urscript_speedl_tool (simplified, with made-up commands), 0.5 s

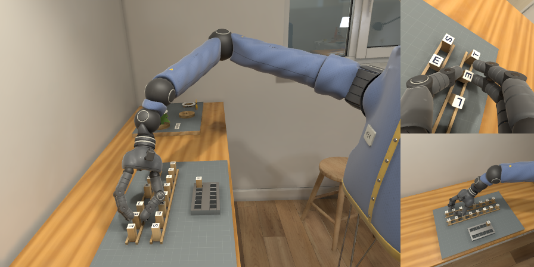R -198 473 649, -9 75 -66, -91 -34 -25, 17, tips 0 -20 176, 15 19 178, -15 19 178. Base. Camera 543, -2 37 93, 100 6 0

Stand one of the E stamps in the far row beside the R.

speedl(in_tool([0.000, 0.000, 0.000, 0.00, 0.00, 0.00]), a=5)
rq_move(242)
set_thumb([0.000, 0.004, 0.001])
set_index([0.000, -0.005, 0.001])
set_middle([0.000, -0.005, 0.001])
set_base([0.000, 0.000, 0.000])
